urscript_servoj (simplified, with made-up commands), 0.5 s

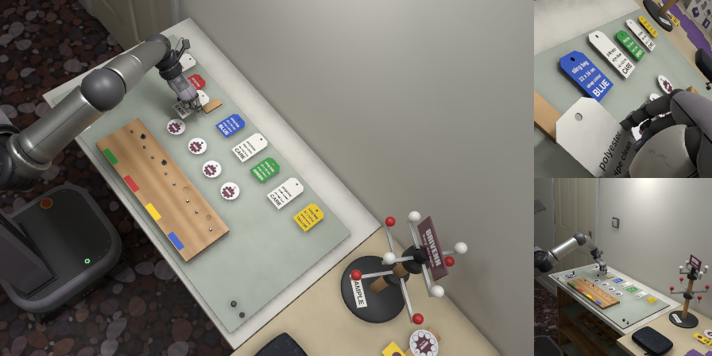R joints 123 9 32 79 108 79 -39, 569 -154 74, 11 -2 -99, 0 -100 2, 34, tips 12 7 104, 12 71 105, 5 37 60, -8 34 53. Torso joints 705. Base. Camera 117 -827 1314, 35 26 -90, 76 -64 11
servoj([2.1462, 0.1491, 0.5532, 1.3757, 1.8774, 1.3760, -0.6735])
rq_move(147)
set_thumb([0.012, 0.007, 0.104])
set_index([0.012, 0.071, 0.105])
set_middle([0.005, 0.037, 0.060])
set_ring([-0.008, 0.034, 0.053])
set_torso([0.705])
set_base([0.000, 0.000, 0.0000])

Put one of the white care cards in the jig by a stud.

servoj([2.4335, 0.2397, 0.5511, 2.0379, 1.8747, 1.3069, -0.2970])
rq_move(157)
set_thumb([0.012, 0.010, 0.104])
set_index([0.012, 0.069, 0.105])
